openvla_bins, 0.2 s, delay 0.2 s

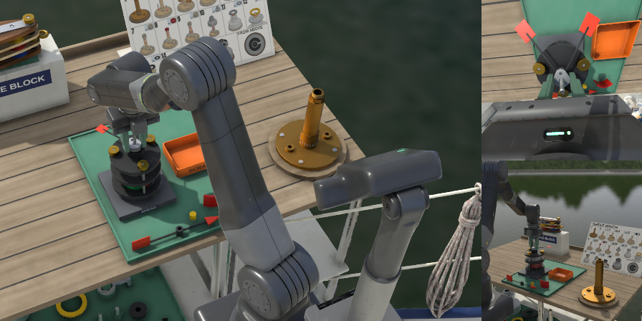R -246 -39 1861, -6 65 76, 89 -30 34, 30. Base. Camera 1580, 6 -65 -76

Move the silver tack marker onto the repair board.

129 117 116 128 128 128 0 128 128 128
